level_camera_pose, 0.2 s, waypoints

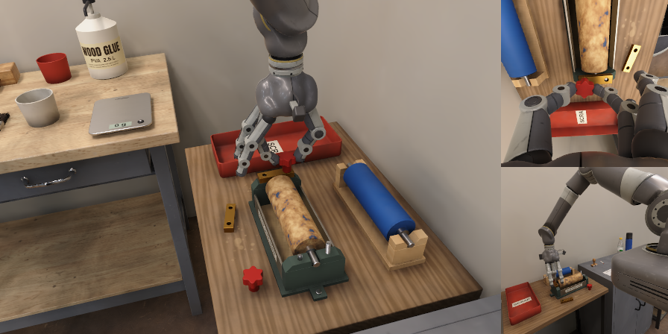R 44 441 653, 0 100 0, -99 0 -10, 27, tips 0 -26 175, 30 95 176, 0 24 178, -30 95 176. Base. Camera 564, -4 58 81, 100 7 0
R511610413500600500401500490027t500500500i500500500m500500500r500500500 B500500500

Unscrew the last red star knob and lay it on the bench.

R511610413500600499400500493029t500498500i500501499m500502500r500501500
